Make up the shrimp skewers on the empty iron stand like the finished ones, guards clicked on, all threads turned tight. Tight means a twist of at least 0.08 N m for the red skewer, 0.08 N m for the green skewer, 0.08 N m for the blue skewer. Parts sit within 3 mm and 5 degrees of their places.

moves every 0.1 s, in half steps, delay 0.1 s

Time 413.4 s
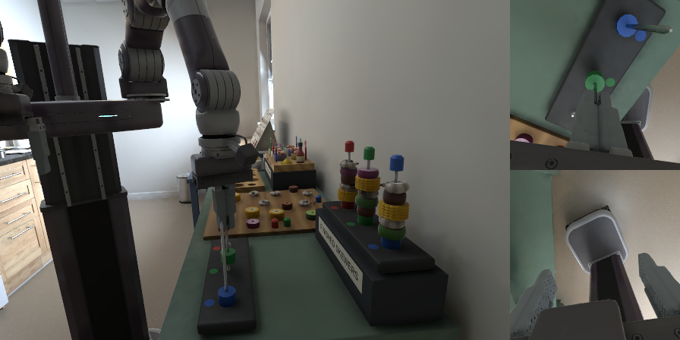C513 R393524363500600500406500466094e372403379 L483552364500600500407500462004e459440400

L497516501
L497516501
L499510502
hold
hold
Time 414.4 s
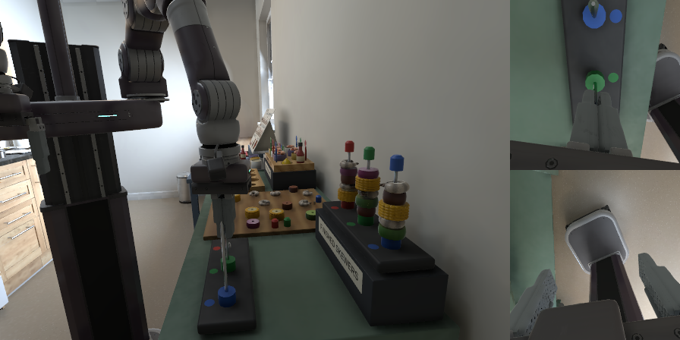C513 R393524363500600500406500466094e372403379 L483555364500600500403500523004e459443399

L500500500499616502500
L500500500499618502500
L500500500499616502500
L500500500499616502500
L500500500499616502500
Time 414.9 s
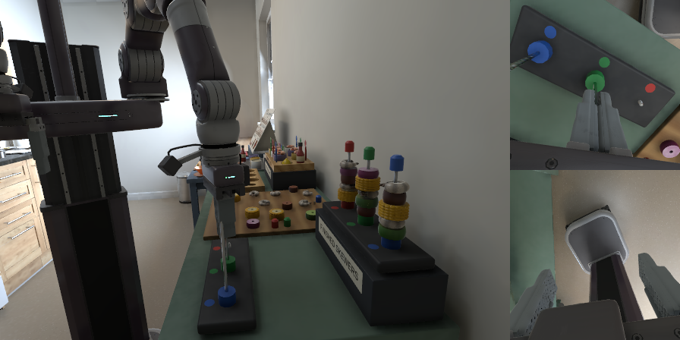C513 R393524363500600500406500466094e372403379 L483555364501600500471500596004e459443399

L500500500502616501500
L500500500502616501500
L500500500502618501500
L500500500502616501500
L500500500502616501500
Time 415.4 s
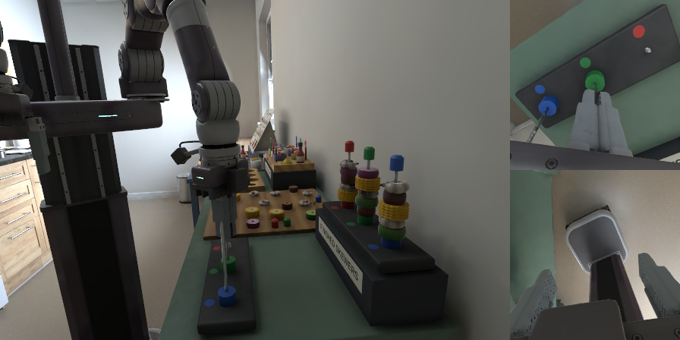C513 R393524363500600500406500466094e372403379 L483556364500600500568500573004e459443399

L500500500502618501500
L500500500500618500500
L500500500500616500500
L500500500500614500500
L500500500500616500500
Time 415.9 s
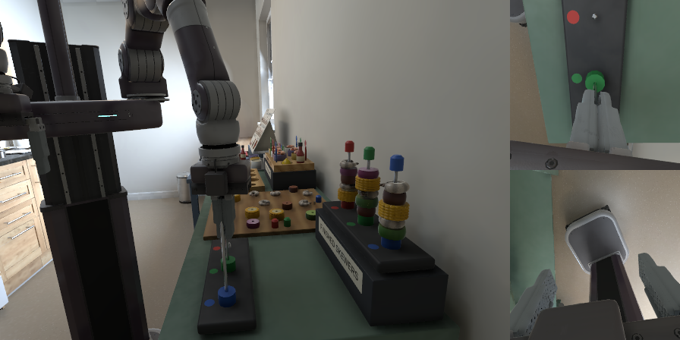C513 R393524363500600500406500466094e372403379 L483556364500600500595500468004e459443399

L499500502500618500500
L499500502500616500500
L499500502500616500500
L499500502500618500500
L499500502500616500500
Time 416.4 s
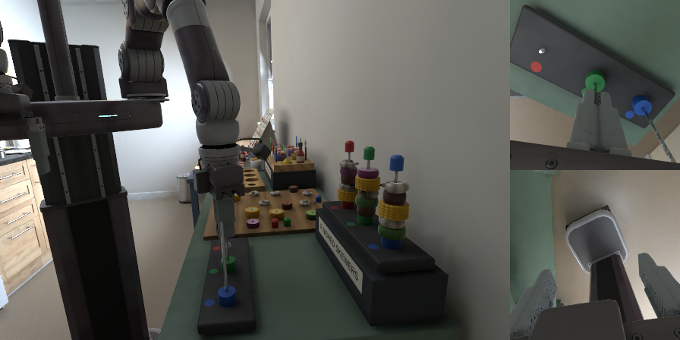C513 R393524363500600500406500466094e372403379 L483556364500600500529500404004e459443399

L499500502500616500500
L501500503500616500500
L501500503500608500510
L500500500500568500500
L499500502502526501500
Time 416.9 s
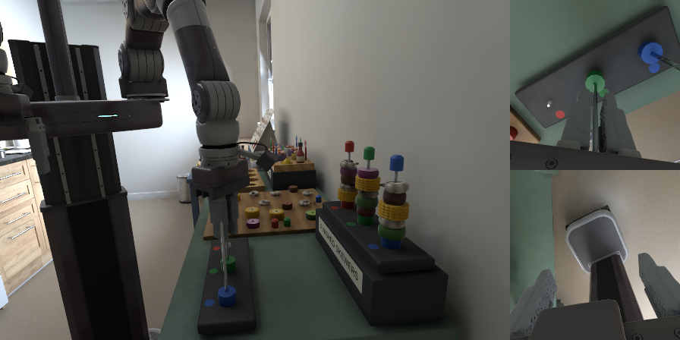C513 R393524363500600500406500466094e372403379 L483556364500600500434500425014e459443399

L499498502
L499498502500492500500
L499496502498454499500
L499496502500412500500
L499498502500388500500
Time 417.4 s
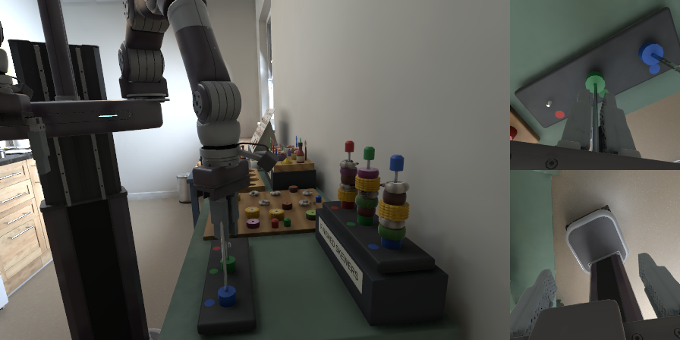C513 R393524363500600500406500466094e372403379 L483556364500600500458500409014e460443399

L497498501501384498500
L497498501501384498500
L499496502500386500500
L499498502500384500500
L499498502500384500500
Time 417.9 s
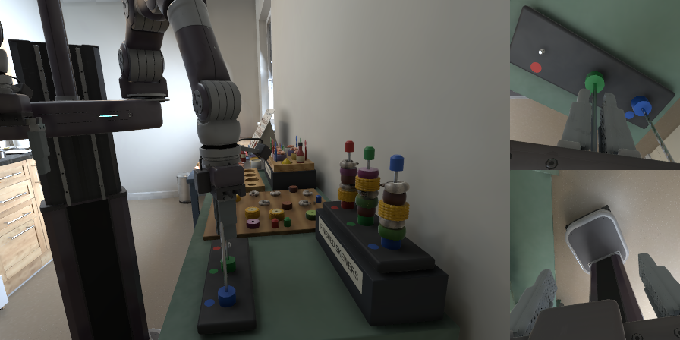C513 R393524363500600500406500466094e372403379 L483556364500600500558500418014e460443399

L499498502501386498500
L499496502501384498500
L497496501500384500500
L497498501500384500500
L499498502500386500500
